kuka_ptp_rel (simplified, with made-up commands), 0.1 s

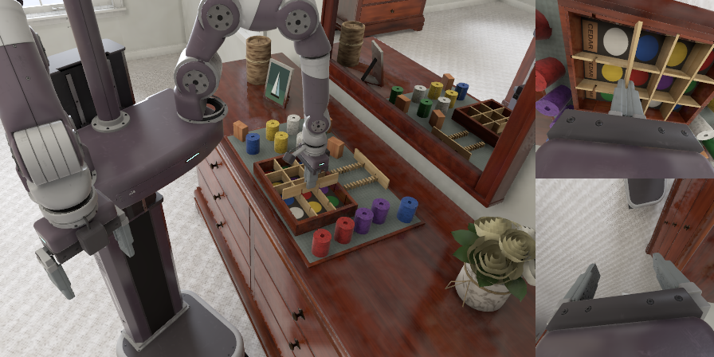R joints 16 -2 11 126 0 45 -16, 319 -262 361, 0 0 -100, 0 100 0, 94. L joints 40 24 57 92 0 7 25, 288 383 92, 0 0 -100, -91 42 0, 3. Torso joints 949. Base. Camera 761 -384 877, -48 58 -65, 76 65 2

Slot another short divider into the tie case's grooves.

L: PTP_REL {A1 -0.03, A2 0.18, A3 0.05, A4 -0.12, A5 0.01, A6 -0.10, A7 0.02}
L: GRIP(0.0)
